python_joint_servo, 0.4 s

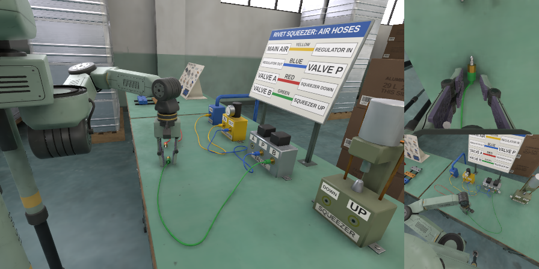R joints -79 103 76 143 72 88 52, 510 26 20, 0 0 -100, 90 -44 0, 30. Torso joints 582. Base. Camera 246 -564 382, 52 76 -38, 83 -55 4
arm.servo_j([-1.382, 1.789, 1.331, 2.488, 1.249, 1.540, 0.900])
arm.gripper.move(0.030)
torso.move(0.582)
base.move(0.000, 0.000, 0.000)

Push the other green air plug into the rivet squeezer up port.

arm.gripper.move(0.000)
